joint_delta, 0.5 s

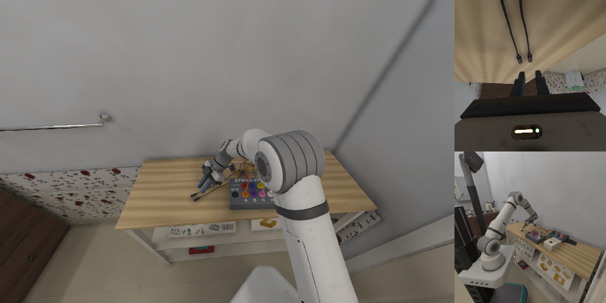R joints -65 43 91 46 67 49, 165 569 71, -67 14 -73, -20 -98 -1, 20. Torso joints 407. Base. Head 46 43. Camera -19 210 663, 51 52 -68, 72 -69 0

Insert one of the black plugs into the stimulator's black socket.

R506516497517508486500
